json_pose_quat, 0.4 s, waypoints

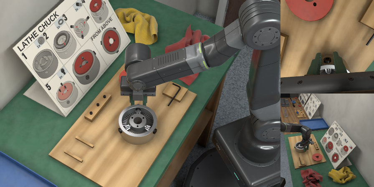R 424 -229 54, 0 0 -100, -91 42 0, 28. Camera 715 489 1147, -23 -55 -80, -92 39 -1
{"arm": {"position": [0.424, -0.229, 0.054], "rotation": [0.000, 0.541, -0.841, 0.001], "gripper": 0.028}}

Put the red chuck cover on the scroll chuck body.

{"arm": {"position": [0.421, -0.236, 0.057], "rotation": [-0.003, 0.521, -0.854, 0.006], "gripper": 0.068}}
